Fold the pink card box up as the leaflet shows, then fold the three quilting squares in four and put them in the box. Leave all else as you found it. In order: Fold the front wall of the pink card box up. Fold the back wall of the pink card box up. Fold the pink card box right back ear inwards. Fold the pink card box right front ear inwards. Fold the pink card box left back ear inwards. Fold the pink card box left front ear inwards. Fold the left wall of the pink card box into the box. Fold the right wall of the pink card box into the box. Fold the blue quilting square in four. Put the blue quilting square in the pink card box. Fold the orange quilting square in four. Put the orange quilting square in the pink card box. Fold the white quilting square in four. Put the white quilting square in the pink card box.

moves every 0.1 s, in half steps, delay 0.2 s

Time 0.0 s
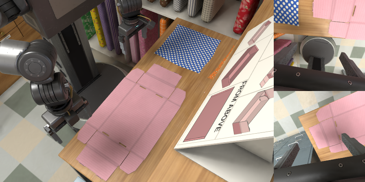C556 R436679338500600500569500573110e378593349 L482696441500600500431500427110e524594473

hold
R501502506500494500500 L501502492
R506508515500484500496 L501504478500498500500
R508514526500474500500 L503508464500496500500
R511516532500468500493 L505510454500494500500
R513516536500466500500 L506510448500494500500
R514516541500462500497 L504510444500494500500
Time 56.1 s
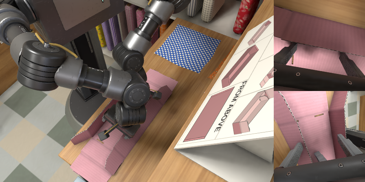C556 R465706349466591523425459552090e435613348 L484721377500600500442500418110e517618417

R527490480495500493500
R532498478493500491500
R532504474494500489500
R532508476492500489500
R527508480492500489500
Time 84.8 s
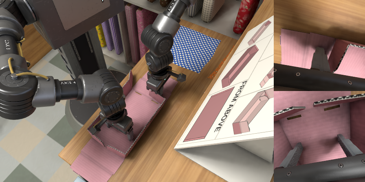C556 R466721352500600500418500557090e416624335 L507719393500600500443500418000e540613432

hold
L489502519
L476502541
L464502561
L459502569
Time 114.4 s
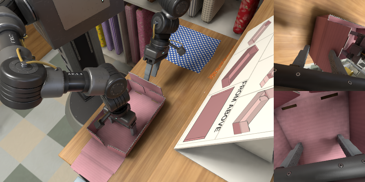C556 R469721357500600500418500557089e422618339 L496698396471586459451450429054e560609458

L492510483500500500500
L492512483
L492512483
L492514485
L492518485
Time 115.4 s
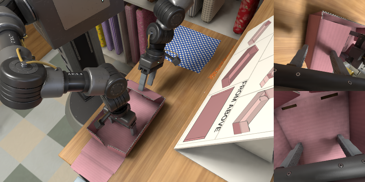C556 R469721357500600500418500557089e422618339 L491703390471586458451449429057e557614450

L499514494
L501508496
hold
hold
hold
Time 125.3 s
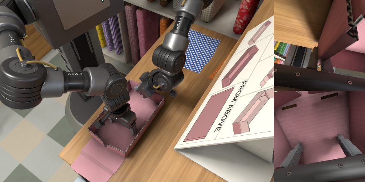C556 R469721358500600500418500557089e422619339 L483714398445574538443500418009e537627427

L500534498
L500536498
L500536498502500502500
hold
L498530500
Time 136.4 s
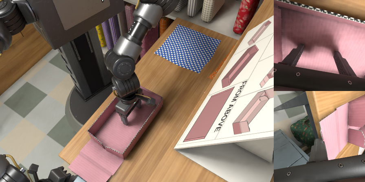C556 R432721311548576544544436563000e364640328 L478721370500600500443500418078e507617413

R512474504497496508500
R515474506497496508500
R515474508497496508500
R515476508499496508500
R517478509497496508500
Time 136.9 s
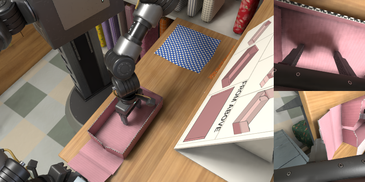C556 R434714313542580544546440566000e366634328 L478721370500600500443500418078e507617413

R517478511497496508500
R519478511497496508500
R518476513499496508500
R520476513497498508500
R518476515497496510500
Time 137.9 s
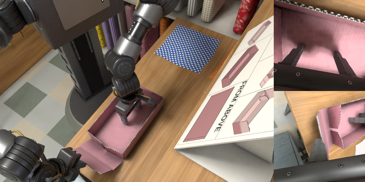C556 R441702319529586541549450571000e373625327 L478721370500600500443500418078e507617413

R523488520
R523490522
R519490519
R518492515
hold
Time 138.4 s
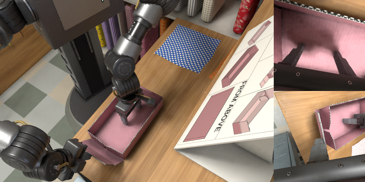C556 R445699324528587541549450571000e374624328 L478721370500600500443500418078e507617413

hold
hold
R508502503500500500510
R511500508500500500516
R514498514e498494500
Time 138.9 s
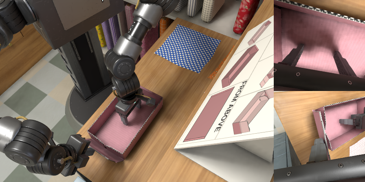C556 R447698325528587541549450571000e374623328 L478721370500600500443500418078e507617413

R514498514500500500515
R512498514
R512500514500500500510
R510502512
R511504510502500500509
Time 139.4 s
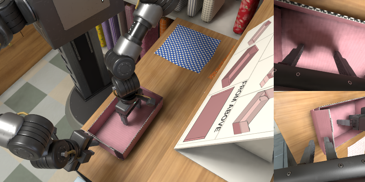C556 R449697329528587541549450571031e374623328 L478721370500600500443500418079e507617413

R511506510
R511506510502500500506
R511508510
R511508510500500500504
R511508510
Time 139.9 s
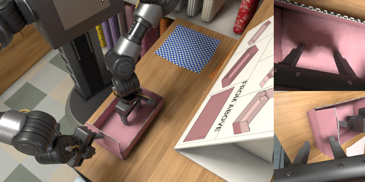C556 R451697332529586541549450571050e375624327 L478721370500600500443500418079e507617413

R512508512500500500503
R512510512
R514510514
R512512512
R512512512
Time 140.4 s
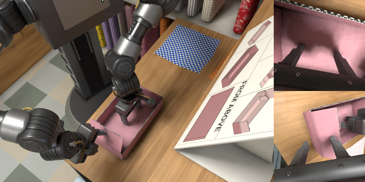C556 R454699335529587541549450571056e376625327 L478721370500600500443500418079e507617413

R512516512
R514518514500500500503
R514522514500500500503
R512522512500500500503
R511522510
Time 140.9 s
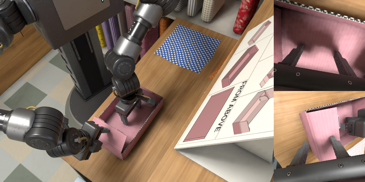C556 R456702339529587541549450571059e377627327 L478721370500600500443500418079e507617413

R509524507
R507524505500500502500
R506522503497500504496
R504520501493500505500
R504520501491500507495
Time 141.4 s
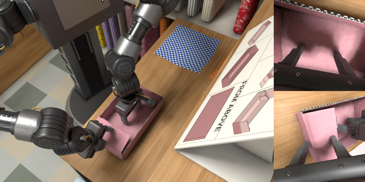C556 R457707341529587541550450571059e379630327 L478721370500600500443500418079e507617413

R502520498491500509497e516490498
R502520498489500508495
R502520498489500508500
R502520498489498508495
R502520498488500510500
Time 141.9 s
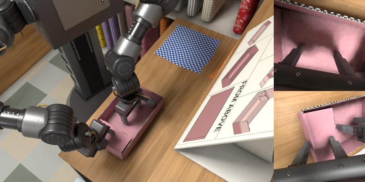C556 R457710341523591533552460575050e383628327 L478721370500600500443500418079e507617413

R502520500486500510495
R502518498486500510495
R502516498489500508495
R500516498489500508500
R500514498489500508495
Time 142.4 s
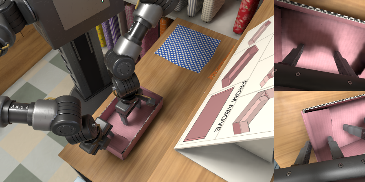C556 R457712340516596522555473579040e389626328 L478721370500600499443500418079e507617413

R501514496489498508500
R501512496491498509495
R499510496491500509500
R499510496491500509495
R499508494491500509500
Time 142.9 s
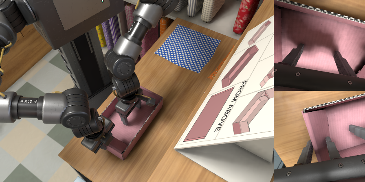C556 R456713339509599512556485581032e394625328 L478721370500600500443500418079e507617413

R499506494491500507495
R497506491491500507500
R497504491491500507495
R495502491493500507500
R497502491495500505495
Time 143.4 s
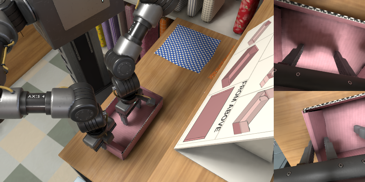C556 R456714338503600503557496582023e398623329 L478721370500600500443500418079e507617413

hold
R499502494498500502500
R499502494
R499502494498500502495
hold
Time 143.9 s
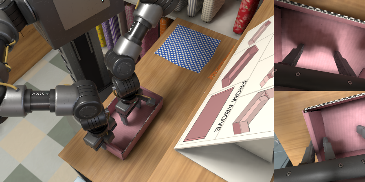C556 R455714338501600501557499582020e399623330 L478721370500600500443500418079e507617413

hold
R500508498498500502510
R504512501498500502511
R506516503
R505520505
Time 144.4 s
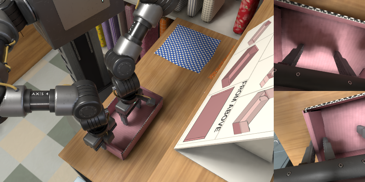C556 R455714338501600501557499582027e399623330 L478721370500600500443500418079e507617413

R504518503
R504518501
R504516499
R502514498
hold
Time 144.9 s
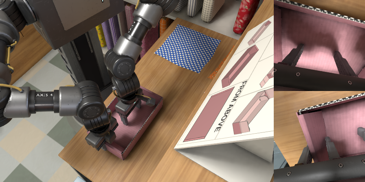C556 R456718339500600500557500582032e401625330 L478721370500600500443500418079e507617413

hold
R502506498
R502504498502500500496
hold
hold
R502504498
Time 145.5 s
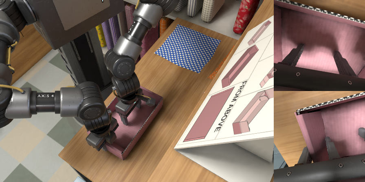C556 R456718339500600500557500582030e401626330 L478721370500600500443500418079e507617413

R502504498500500500490
R502502498500500500490
R502502498500500500490
R502502498500500502490
R500500498500500502490
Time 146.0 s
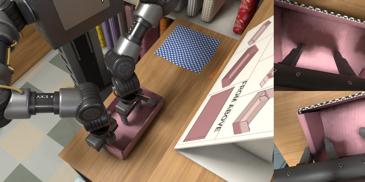C556 R456718339500600500557500582025e401626330 L478721370500600500443500418079e507617413

R501500496
R499500494
R499498494498500502490
R499498492498500502490
R499498494498500502490
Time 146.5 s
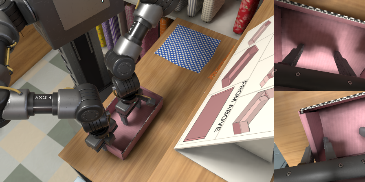C556 R456718338501600501557499582021e400626330 L478721370500600500443500418079e507617413

R499498494498500502491e506488503
R501500496498500502492
R501500496498500502492
R502500498500500502494
R504500501500500502495
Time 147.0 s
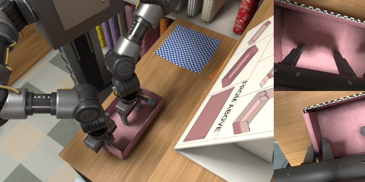C556 R455717337501600500557499582010e399624330 L478721370500600500443500418079e507617413

R504500501500500502495
hold
R504500501502500500506
R504502501
R502504498
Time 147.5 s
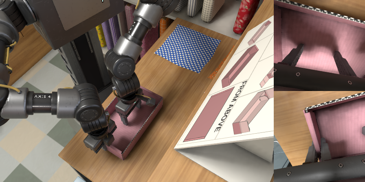C556 R455717337500600499557500582009e400624330 L478721370500600500443500418079e507617413

hold
R502506498
R502510498
R502514498
R502518498
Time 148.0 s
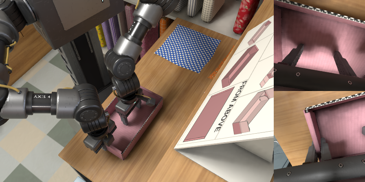C556 R455717337500600500557500582009e400624330 L478721370500600500443500418079e507617413

R502520498
R502524498
R502528498
R502530498
R500532498
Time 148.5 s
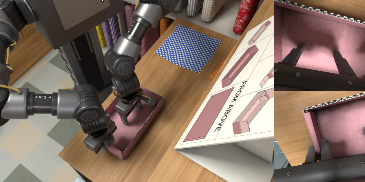C556 R455718337500600500557500582009e400625330 L478721370501600499443500418079e507618413

R500534498
R500536498
R500530498
hold
hold
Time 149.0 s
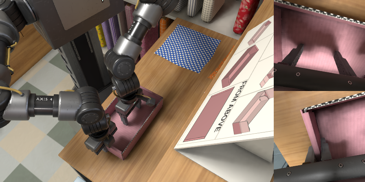C556 R455721337501600500557500582010e400627329 L478721370501600499443500418079e507618413

hold
R500510498500500502510 L502516502
R502502500500500502523 L504506503502500502496
R502494500 L504494503
R504484503502500500514 L506482503500500500491
R500470500 L505468505
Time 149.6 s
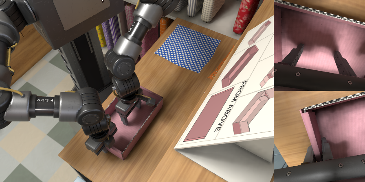C556 R455721337500600500557500582029e401627330 L478721370500600500443500418077e508617414

R498460502 L503458505500496500496
R498452500 L503452505500494500500
R500448500500500500503e495454505 L505448505500492500497
R502448500e499448508 L507448507500490500500
R502446502e499444510 L507448509500488500497
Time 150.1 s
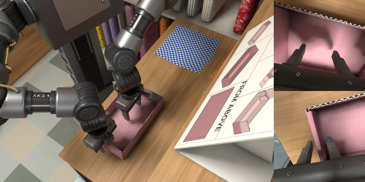C556 R455713337500600500557500582038e399621330 L479713371500600500445500416065e510610416

R500452502e497458508 L507456509500486500500
R500462500500500500504 L509466509500484500497
R500472502500494500500 L514474512500480500500
R503480507500488500500 L518480517500476500497
R506484515500478500500 L525484524500472500500
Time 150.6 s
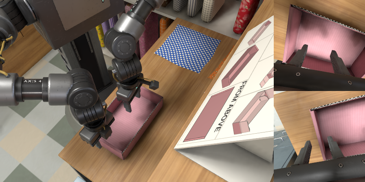C556 R455701337500600500556500583042e398611332 L481701374500600500457500410059e513603420

R509486522500470500505 L532484529500466500497
R511486524500464500500 L536486532500462500500
R510488526500460500500 L538488532500458500500
R510490528500458500500 L540492532502460500500
R510492528500460500503 L538492532502462500497
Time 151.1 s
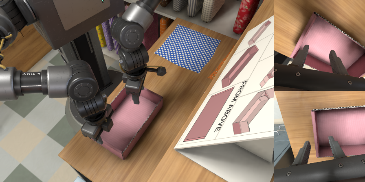C556 R457697341500600500534500594047e400608333 L489697380500600499484499401053e523600425

R509492524500466500500e515482510 L532492527500468500500
R506494517500474500500e511486508 L525494522500474500500
R502496510500484500500 L512496512500484500500
hold
hold
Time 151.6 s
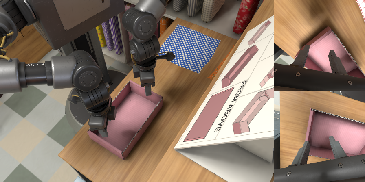C556 R459695346500600500510500600050e402605334 L496696386500600500508500400050e531600430

L500502500
hold
hold
hold
R500498502 L500498502
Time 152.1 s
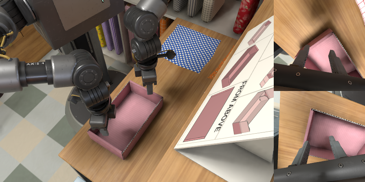C556 R459695346500600500508500600050e403605334 L496696386500600500509500400050e531600430

hold
R500498502 L500498502
hold
hold
B500500501
B500500508
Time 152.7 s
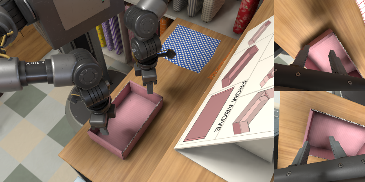C556 R459695347500600500508500600050e403605334 L496696386500600500509500400050e531600430

B500500521
R502500502 L502500502 B500500538
B500500552
L503500505 B500500563
R504500503 B500500572
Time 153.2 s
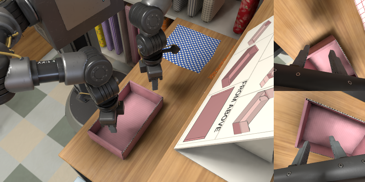C556 R473695352500600500497500600050e416605334 L506696396500600500521500402050e535600441

L502498502 B500500577
R502498502500498500500 B500500576
B500500574
B500500566
L498500500 B500500557
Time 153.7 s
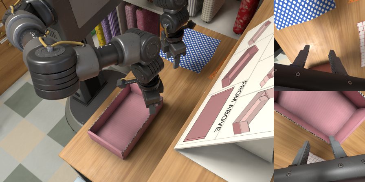C556 R502695369500600500472500596050e453605338 L523696419500600500543500410050e540600472

B500500544
R498500498 L498500498 B500500529
R496500497 B500500514
R495500495500502500500 L497500495
hold
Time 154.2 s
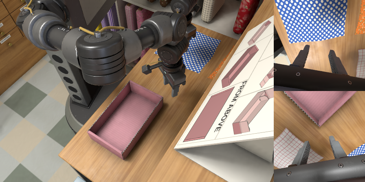C556 R516695382500600500459500591050e472605344 L530696434500600500556500417050e539600489

hold
R502500502
R502500502
hold
hold
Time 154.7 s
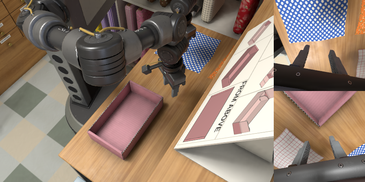C556 R515695381500600500460500592050e472605344 L529696434500600500556500417050e539600489

R502502516500496500500 L516500504500496500500
R505504533500490500500 L533500509500492500500
R507504550500486500500 L549502513500488500500
R508504556500484500500 L554502516500486500497
R509506560500482500500 L558502515500486500500
